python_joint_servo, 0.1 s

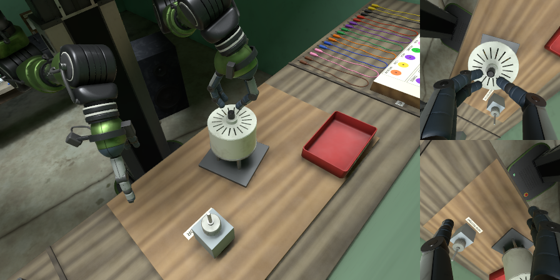R joints -13 -11 122 -28 -82 -137, 435 -190 193, 0 0 -100, -84 54 0, 126, tips 0 -75 146, 12 74 147, -12 74 147. L joints -22 8 111 -23 -95 -140, 498 81 238, -12 -6 -99, 90 41 -13, 23, tips 0 20 144, 12 -21 146, -12 -21 146. Torso joints 759. Base. Camera 841 -254 658, -53 39 -75, 69 72 -11
right.servo_j([-0.236, -0.184, 2.133, -0.491, -1.436, -2.395])
right.gripper.move(0.126)
right.move_thumb(0.000, -0.075, 0.146)
right.move_index(0.012, 0.074, 0.147)
right.move_middle(-0.012, 0.074, 0.147)
left.servo_j([-0.389, 0.148, 1.933, -0.400, -1.659, -2.450])
left.gripper.move(0.023)
left.move_thumb(0.000, 0.020, 0.144)
left.move_index(0.012, -0.021, 0.146)
left.move_middle(-0.012, -0.021, 0.146)
torso.move(0.759)
base.move(0.000, 0.000, 0.000)

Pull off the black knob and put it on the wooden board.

left.servo_j([-0.389, 0.132, 1.905, -0.399, -1.619, -2.433])
left.gripper.move(0.024)
left.move_thumb(0.000, 0.022, 0.145)
left.move_index(0.012, -0.022, 0.147)
left.move_middle(-0.012, -0.022, 0.147)
